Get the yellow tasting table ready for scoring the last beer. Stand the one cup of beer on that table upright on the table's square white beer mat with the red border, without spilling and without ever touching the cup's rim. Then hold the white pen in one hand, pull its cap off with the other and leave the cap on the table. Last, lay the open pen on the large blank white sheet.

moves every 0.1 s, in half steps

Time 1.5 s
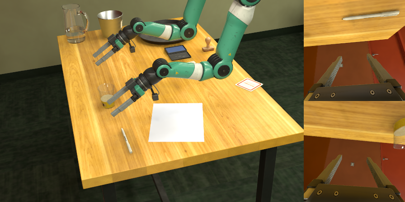C532 R425710687418554479525500403080e533690715 L450716590419554479525500403080e559690618

hold
B499498504
B495492516
B490484532
B485476547
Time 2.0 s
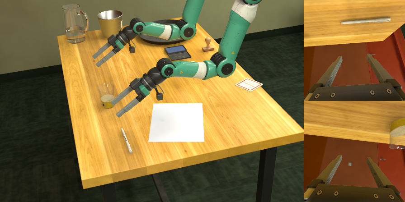C532 R425710684419554476529500404080e532690716 L454716589419554476529500404080e562690621

B481470560
B479465569
B478462573
B478462573
B479464570
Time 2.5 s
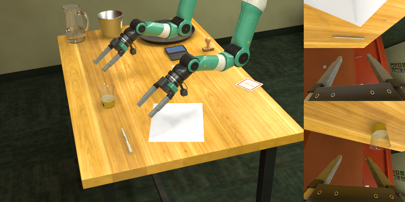C532 R432710668429554455553500415080e527690726 L486716584429554455553500415080e579690641

B481468563
B484474551
B488482537
B493490522
hold
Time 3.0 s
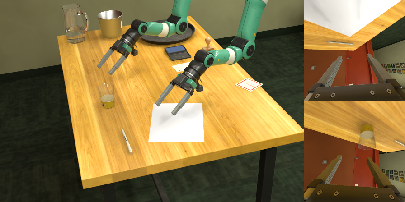C532 R438710660436554445565500424080e523690732 L503716585436554445565500424080e588690657

hold
hold
hold
hold
R511514498500494500500
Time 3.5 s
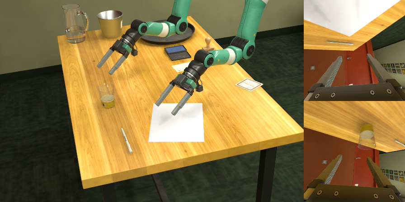C532 R438710660436554445565500424080e523690732 L502716584436554445565500424080e588690657

R525532495500488500500
R546564492500478500500
R557584487500472500500
R547584483500474500500
R528566480500482500500
